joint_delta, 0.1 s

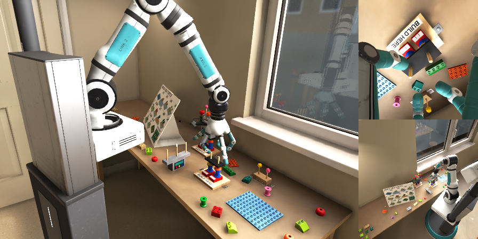R joints 35 25 122 5 30 -18, 432 -249 144, 5 1 -100, 93 -35 5, 56, tips 0 -36 137, 112 -36 130, 21 29 137, -21 29 137, -113 -37 129. Torso joints 686. Base. Camera -355 -721 619, 71 61 -35, 66 -75 1

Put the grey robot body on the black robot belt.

R488478515500512562501t500500500i500500500m500500500r500500500l500500500 B500500500
